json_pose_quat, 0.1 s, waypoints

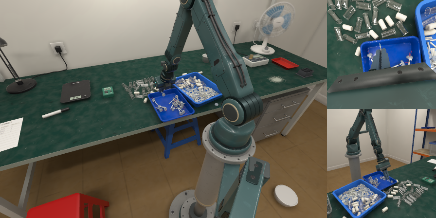R 399 -295 70, 36 -28 -89, -61 -79 0, 3. Camera 55 424 624, 31 -68 -66, -91 -42 0
{"arm": {"position": [0.399, -0.295, 0.070], "rotation": [0.075, 0.920, -0.315, 0.221], "gripper": 0.003}}

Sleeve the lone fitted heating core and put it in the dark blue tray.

{"arm": {"position": [0.398, -0.297, 0.067], "rotation": [0.076, 0.921, -0.311, 0.222], "gripper": 0.000}}
